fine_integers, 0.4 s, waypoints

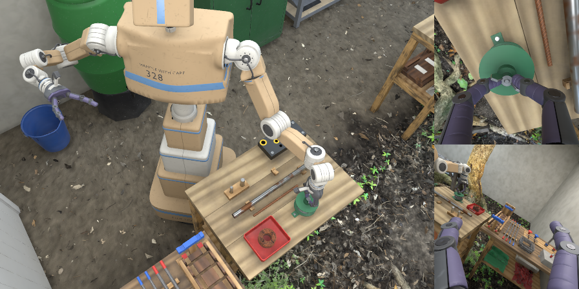R 306 -294 447, 48 87 -7, 80 -41 43, 126, tips 0 -74 146, 0 74 147. L 358 602 97, 0 0 -100, -90 -44 0, 13, tips 0 15 145, 0 -14 146. Base. Camera 999 346 1500, -51 -10 -85, -17 99 -1
30622,-29384,44749,-14839,-13942,-18065,12610,0,-7438,14612,0,7362,14674,35798,60186,9741,-26651,16602,31,1276,0,1532,14515,0,-1404,14552,0,0,0

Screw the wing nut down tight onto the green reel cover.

30607,-29419,44736,-14834,-13943,-18079,12610,0,-7437,14613,0,7361,14675,35791,60134,12004,-26404,15110,-482,5181,0,4002,14500,0,-3901,14567,3,-20,1
